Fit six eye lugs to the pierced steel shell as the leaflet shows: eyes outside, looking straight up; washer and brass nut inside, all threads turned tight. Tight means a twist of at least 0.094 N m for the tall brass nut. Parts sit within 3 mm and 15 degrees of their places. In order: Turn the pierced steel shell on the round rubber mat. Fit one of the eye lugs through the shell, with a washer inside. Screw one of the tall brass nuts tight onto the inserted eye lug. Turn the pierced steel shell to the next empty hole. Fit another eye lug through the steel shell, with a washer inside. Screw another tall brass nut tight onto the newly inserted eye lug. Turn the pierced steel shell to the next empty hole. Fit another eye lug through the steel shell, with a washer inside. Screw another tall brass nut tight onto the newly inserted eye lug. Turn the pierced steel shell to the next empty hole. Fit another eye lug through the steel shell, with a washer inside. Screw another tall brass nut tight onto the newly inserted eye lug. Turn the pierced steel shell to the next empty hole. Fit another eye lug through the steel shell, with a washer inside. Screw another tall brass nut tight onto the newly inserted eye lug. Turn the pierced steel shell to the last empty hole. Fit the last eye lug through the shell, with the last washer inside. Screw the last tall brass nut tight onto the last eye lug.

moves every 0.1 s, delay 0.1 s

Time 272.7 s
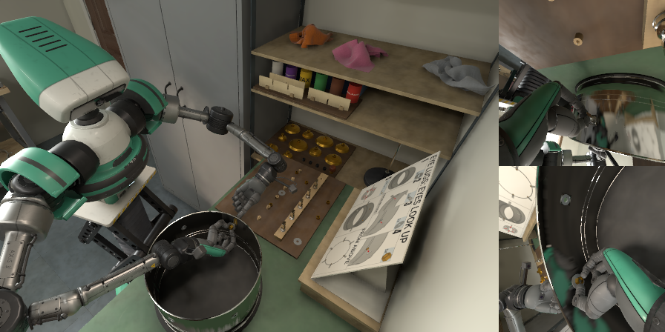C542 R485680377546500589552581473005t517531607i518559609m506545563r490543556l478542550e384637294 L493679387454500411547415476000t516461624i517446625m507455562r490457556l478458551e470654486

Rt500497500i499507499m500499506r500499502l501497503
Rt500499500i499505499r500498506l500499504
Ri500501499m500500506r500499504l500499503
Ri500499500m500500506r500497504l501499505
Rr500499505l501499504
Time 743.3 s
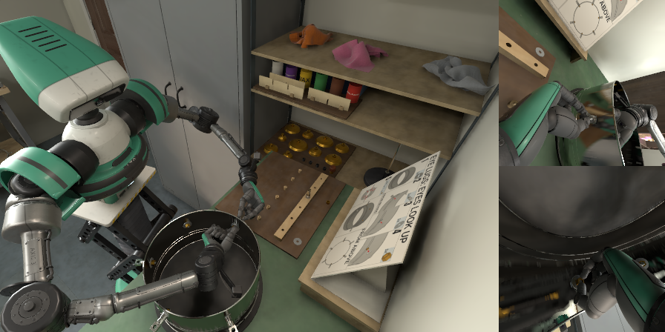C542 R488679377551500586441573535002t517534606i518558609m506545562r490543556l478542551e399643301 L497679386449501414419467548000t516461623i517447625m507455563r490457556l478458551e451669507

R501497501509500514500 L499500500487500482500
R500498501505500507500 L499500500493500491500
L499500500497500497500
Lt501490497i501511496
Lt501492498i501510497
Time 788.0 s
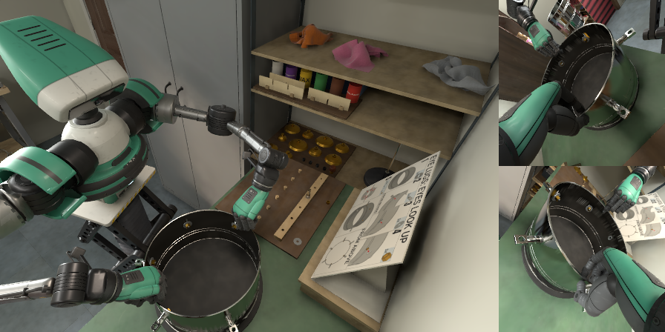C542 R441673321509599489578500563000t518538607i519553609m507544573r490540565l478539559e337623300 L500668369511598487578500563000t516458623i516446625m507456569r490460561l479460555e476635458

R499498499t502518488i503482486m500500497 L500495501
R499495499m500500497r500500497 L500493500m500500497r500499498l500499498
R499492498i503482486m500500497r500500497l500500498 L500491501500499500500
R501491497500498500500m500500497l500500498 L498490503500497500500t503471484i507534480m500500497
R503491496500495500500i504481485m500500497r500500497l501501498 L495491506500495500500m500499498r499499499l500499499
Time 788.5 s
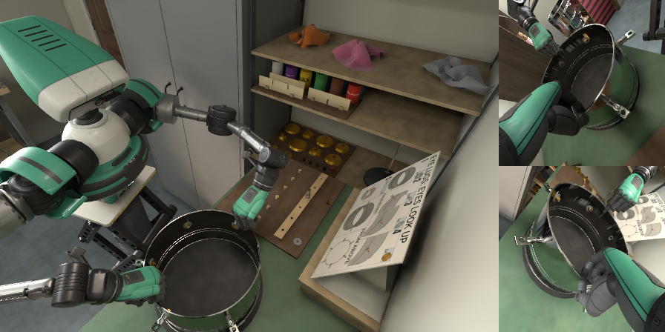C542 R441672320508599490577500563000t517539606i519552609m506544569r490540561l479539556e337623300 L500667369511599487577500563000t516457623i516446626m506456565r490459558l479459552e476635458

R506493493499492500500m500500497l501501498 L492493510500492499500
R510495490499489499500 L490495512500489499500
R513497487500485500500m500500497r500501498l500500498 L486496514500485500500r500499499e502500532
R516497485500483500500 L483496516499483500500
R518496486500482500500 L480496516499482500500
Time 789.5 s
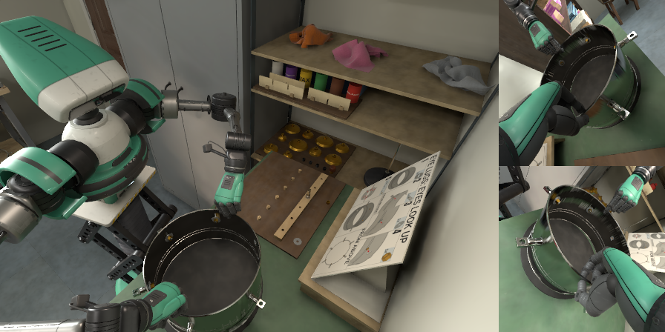C542 R456671310513599495538500592000t517539606i519552609m506545562r490541557l479541552e361627293 L486666380516599494538500592000t516457623i517446626m506455563r490458556l478458551e475636484

R522496494499482500500 L476496507500482499500
R522496496499482500500 L475496506500481500500e499491509
R522496498499482500500 L475496504499481500500e500491504
R522496499499482500500 L475496503499482500500
R520497501499484500500 L478496501500484500500
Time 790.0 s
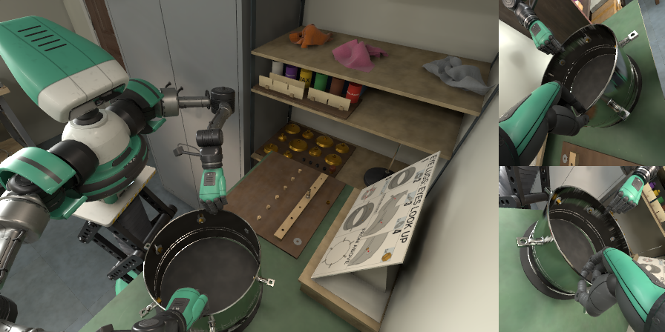C542 R468671307514599500506500600000t517539606i519552609m506545562r490543556l478542551e382629293 L474666383517598499506500600000t516457623i517446626m506455563r490458556l478458551e474633489

R517497502500487500500 L481496500500486500500
R512497502500491500500 L486496500500490499500
R507495502499494500500 L489494500500494499500
R502497501e507495502 L493497500500497500500
R500500500499499500500 L496501501
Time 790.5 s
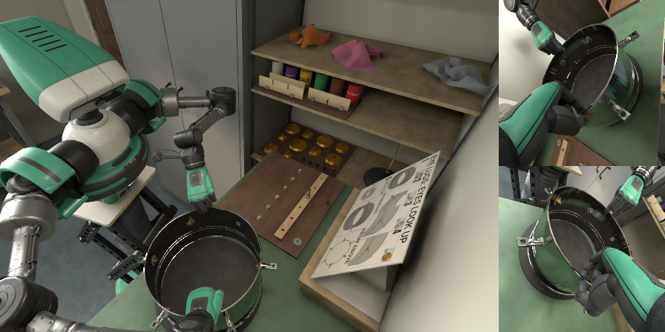C542 R476671308513599503485499599000t517539606i519552609m506545562r490543556l478542551e396630298 L466665383517598503485500599000t516457623i517446625m506455563r490458556l478458551e475632486

R499503500 L498504501
R499504501 L499504501
R499504500 L499504501
R498503500 L498502501
R498503499 L498500500
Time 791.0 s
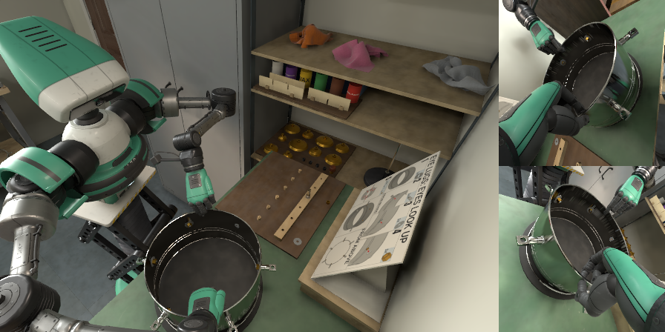C542 R477672308513599503484500599000t517539606i519552609m506545562r490543556l478542551e397630298 L465668383517598503484500599000t516458623i517446625m506455563r490458556l478458551e475633486

hold
R498503499
Rt504517489
hold
Re500495499
Re499492499
Re498490499
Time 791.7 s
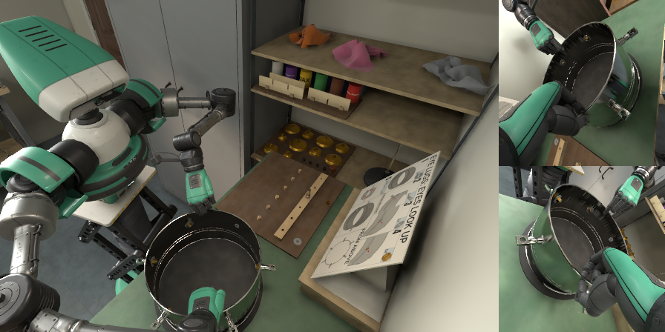C542 R477672308513599502484500599000t517539606i519552609m506545562r490543556l478542551e397629298 L465668383517598503484500599000t515458623i517446625m506455563r490458556l478458551e475633486

R498503499500500500500e499491499
Re499495500
hold
hold
hold
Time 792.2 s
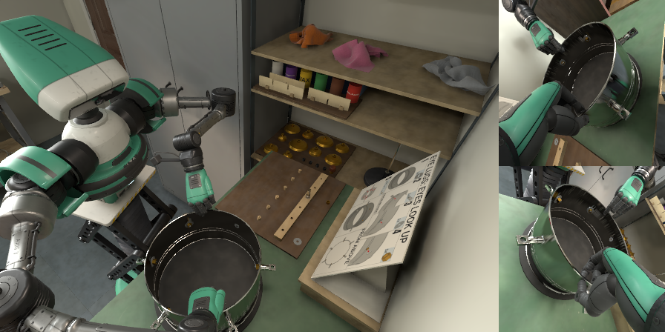C542 R477672308514599503484500599000t517539606i519552609m506545562r490543556l478542551e397625298 L465668383517598503484500599000t515458623i517446625m506455563r490458556l478458551e475632486

R498505499t503514492i503484488 L499501500t503476488i506527485r500499500
Rt501506497i501493496 Lt501490497i502511496
R498504499t500499500i500500501 Lt500501500i500499500r500501500
Rt500499500i500501500 Lt500501500i500499500r500501500
Rt500498500i500502500 Lt500502500i500499500
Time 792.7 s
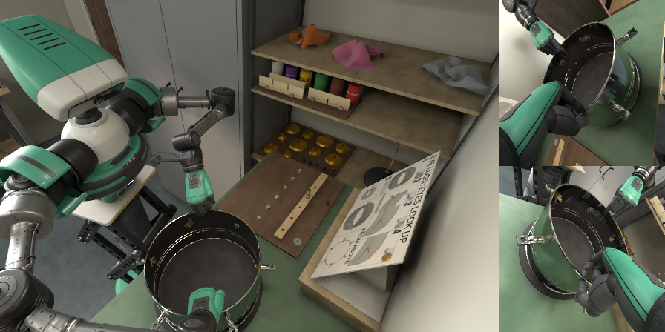C542 R476673308514599502484500599000t516537606i519552609m506545562r490543556l478542551e397625298 L465668383517598503484500599000t515459624i516445626m506455563r490458556l478458551e475633486

Rt500498500i500503500 L500500500t500502500i500499500
Rt500495501i499506500m500500501r500500501l500500501 Lt500505500i499495500m500500501r500500501l500500501
Rt500490501i498513499m500499505r500498504l500498504 Lt501511500i499488499m500502504r500500503l500501501
Rt500485500i498516499m500499506r500499503l500499503 Lt500513500i499488499m500501504r500501503l501502505
Rt499489499i498514499m500500506r500498506l501498505 Lm500501507r500501507l500501503
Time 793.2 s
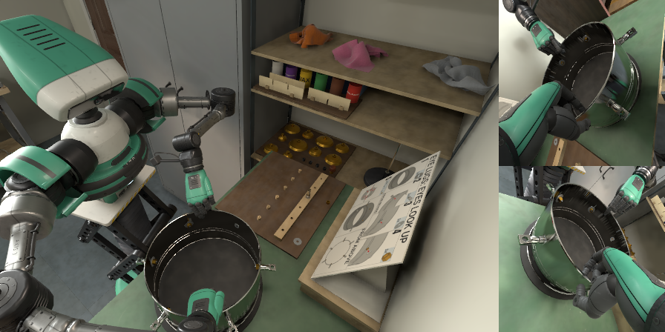C542 R476674308513599502484500599009t516529607i518563608m506544565r490542558l478541553e397626298 L465668383517598503484500599007t515468624i516437625m507456566r490458558l478459552e475633486

Rt500492501m500500503r500500504l500500503 Li500497500m500500504
Rt500498500m500498507r500500504l500500503 Lm500499504l500500502
Rm500498507r500500502l500500502 Lt500501501m500500502r500500502
Rm500499508r500500502 Lm500500502r500500502
R500502500m499501507 L500499500m500500502l500500502
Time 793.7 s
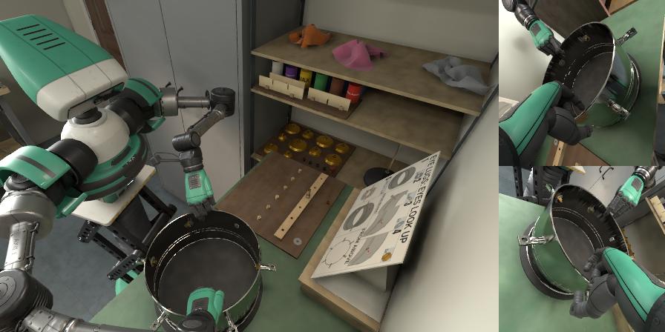C542 R476673308514599502484500599022t516520607i516574608m507541571r490541564l478540558e396625298 L465668383517598503484500599017t515475624i516431625m507456572r490460565l478460557e475633486

R500500500m499502507r500500502l501500501 L500496500m500500502
R500496500m499503507r500499501 L500492500
R500490501m500504506r500499501l500499501 L501486500l501500501
R500483503m500502504l500499501 L501481502500499500500
R499478509500502499500m500500497 L502477509500497501500
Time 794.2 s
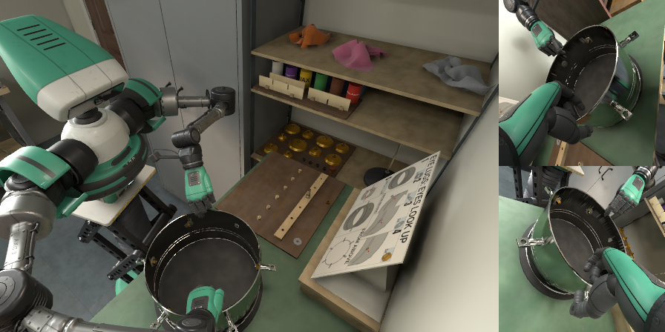C542 R476670308513599502484500599024t516520606i516574608m506545579r490540566l479539559e396625298 L465664383517598503484500599017t515475625i516431625m507457574r490459566l479460559e475631486

R497476517499504499500m500499495 L504475518500495503500l500501501
R495477528499506499500e485491495 L507475529500493504500
R494480539499508498500e482492494 L509477539500490506500
R493485549500510498500e480495494 L512479548500487507500
R493488556500512497500e483497495 L514481555500485508500e476493551
